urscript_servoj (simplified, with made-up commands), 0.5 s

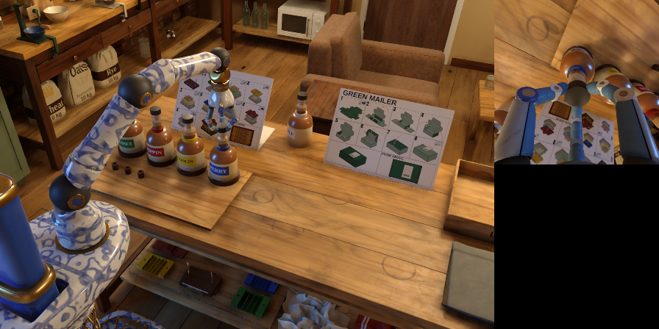R joints 29 39 15 60 -10 82 -105, 601 -204 239, 0 -1 -100, 1 100 -1, 32, tips 0 -22 145, 20 13 144, -21 12 145. Torso joints 525. Base. Camera -624 -884 1118, 72 34 -60, 43 -90 0
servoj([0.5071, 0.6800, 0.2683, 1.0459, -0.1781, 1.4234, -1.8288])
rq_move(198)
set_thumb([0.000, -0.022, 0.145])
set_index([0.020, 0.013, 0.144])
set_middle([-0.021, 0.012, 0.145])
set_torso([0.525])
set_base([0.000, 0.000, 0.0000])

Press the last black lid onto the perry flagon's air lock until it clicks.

servoj([0.5048, 0.6849, 0.2672, 1.0370, -0.1784, 1.4364, -1.8282])
rq_move(194)
set_thumb([0.000, -0.024, 0.145])
set_index([0.022, 0.014, 0.145])
set_middle([-0.022, 0.014, 0.145])
set_torso([0.524])
set_base([0.000, 0.000, 0.0001])
